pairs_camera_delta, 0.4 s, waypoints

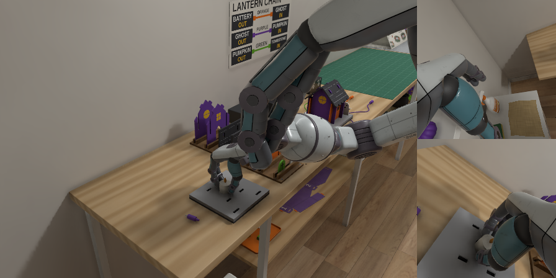R 49 138 1073, -4 85 53, -74 -38 55, 29, tips 22 31 154, 30 80 154, 6 81 154. L 116 11 278, 2 88 47, 94 14 -31, 119, tips 21 14 152, 30 -130 154, 6 -130 154. Base. Camera 667, -2 -88 -47

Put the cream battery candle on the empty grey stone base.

R: position x=+0 y=+0 z=+0 grip=+3 thumb thumb_x=+0 thumb_y=-2 thumb_z=-1 index index_x=+0 index_y=+3 index_z=+0 middle middle_x=+0 middle_y=+2 middle_z=+0 | L: position x=+0 y=+0 z=+0 | base forward=+0 left=+0 turn_left=+0.0
